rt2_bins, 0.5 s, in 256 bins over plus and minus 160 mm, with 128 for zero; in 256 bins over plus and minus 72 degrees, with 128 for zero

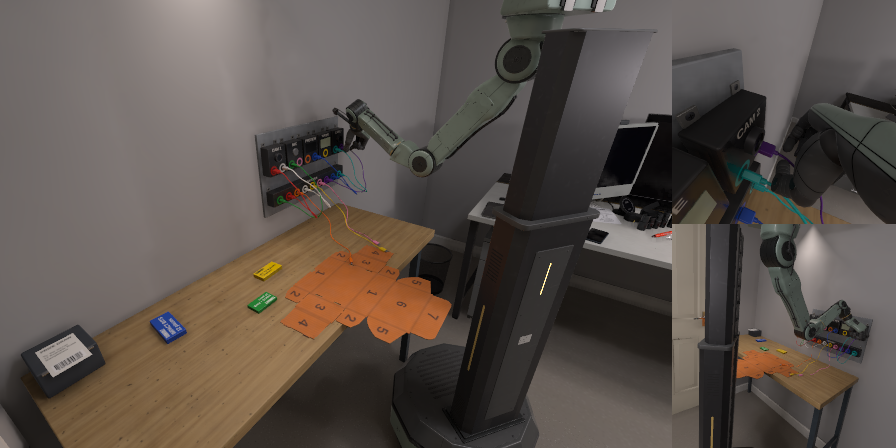R 706 276 297, 33 26 -91, 60 -80 -1, 6, tips 22 38 129, 24 75 131, 8 53 89, -14 48 79. Base. Camera -739 787 689, 85 -26 -45, -30 -96 0

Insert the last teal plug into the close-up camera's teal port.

0 131 130 128 128 128 128 254 128 130 128 129 122 128 128 128 128 128 128 128 128 128 128
